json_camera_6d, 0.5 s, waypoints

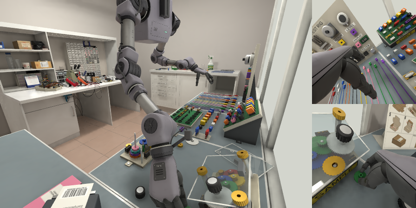R 72 270 363, 41 88 25, -22 36 -91, 6, tips 15 31 125, 22 62 126, 5 43 74, -11 40 66, -27 37 59. L 383 -163 1122, 21 96 18, -81 7 58, 96, tips 15 12 123, 26 -105 124, 5 -106 125, -16 -106 122, -40 -102 103. Base. Camera 391, -1 -95 -31
{"right": {"position": [0.072, 0.270, 0.363], "rotation": [0.887, -0.312, -0.341, -0.220, 0.364, -0.905], "gripper": 0.006, "thumb": [0.015, 0.031, 0.125], "index": [0.022, 0.062, 0.126], "middle": [0.005, 0.043, 0.074], "ring": [-0.011, 0.040, 0.066], "little": [-0.027, 0.037, 0.059]}, "left": {"position": [0.383, -0.163, 1.122], "rotation": [-0.546, 0.271, -0.793, -0.810, 0.071, 0.583], "gripper": 0.096, "thumb": [0.015, 0.012, 0.123], "index": [0.026, -0.105, 0.124], "middle": [0.005, -0.106, 0.125], "ring": [-0.016, -0.106, 0.122], "little": [-0.040, -0.102, 0.103]}, "base": [0.000, 0.000, 0.000]}

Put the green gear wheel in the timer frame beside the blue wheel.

{"right": {"position": [0.073, 0.273, 0.364], "rotation": [0.887, -0.312, -0.341, -0.221, 0.362, -0.906], "gripper": 0.000, "thumb": [0.015, 0.037, 0.125], "index": [0.022, 0.057, 0.126], "middle": [0.005, 0.043, 0.074], "ring": [-0.012, 0.041, 0.066], "little": [-0.027, 0.038, 0.060]}, "left": {"position": [0.384, -0.163, 1.122], "rotation": [-0.546, 0.271, -0.793, -0.810, 0.071, 0.583], "gripper": 0.096, "thumb": [0.015, 0.012, 0.123], "index": [0.026, -0.105, 0.124], "middle": [0.005, -0.106, 0.125], "ring": [-0.016, -0.106, 0.122], "little": [-0.040, -0.102, 0.103]}, "base": [0.000, 0.000, 0.000]}
